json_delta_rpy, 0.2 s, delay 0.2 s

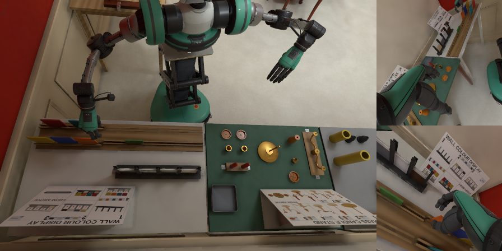R 399 -533 148, 1 -1 -100, 97 -24 1, 33, tips 15 23 124, 24 71 126, 6 71 125, -10 40 66, -21 39 59. L 346 341 305, 0 -2 -100, -58 81 -1, 90, tips 15 6 125, 21 -99 125, 4 -99 125, -12 -100 122, -28 -100 105. Base. Camera 785 -299 1083, -31 18 -93, 26 96 10

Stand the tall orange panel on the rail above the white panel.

{"right": {"position": {"x": 0.1, "y": -0.4, "z": -0.3}}, "left": {"position": {"x": 0.1, "y": -0.5, "z": 0.1}}, "base": {"forward": 4.3, "left": -31.0, "turn_left": 0.0}}
